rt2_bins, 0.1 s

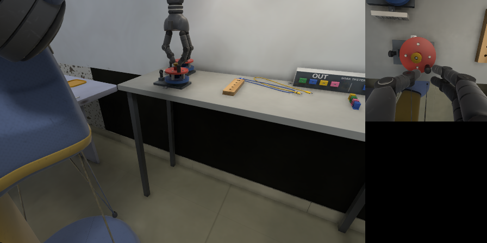R 637 -5 984, 1 0 -100, 25 -97 0, 24, tips 0 -24 176, 15 22 178, -15 22 178. Base. Camera 30 -637 1152, 62 62 -48, 70 -71 -2

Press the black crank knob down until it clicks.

0 128 129 128 130 129 128 217 128 128 128 128 128 128 128 128 128 128 128 128
